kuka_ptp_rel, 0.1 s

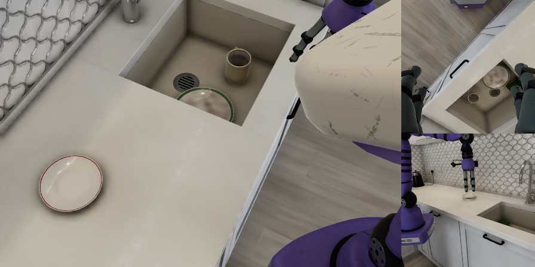R joints 7 2 1 103 0 75 -96, 438 -38 455, 0 0 -100, 0 100 0, 126, tips 18 -74 147, 18 74 147, -18 74 147, -18 -74 147. Torso joints 539. Camera -34 414 1100, 50 -19 -85, -32 -95 2

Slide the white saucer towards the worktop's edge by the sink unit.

; hold
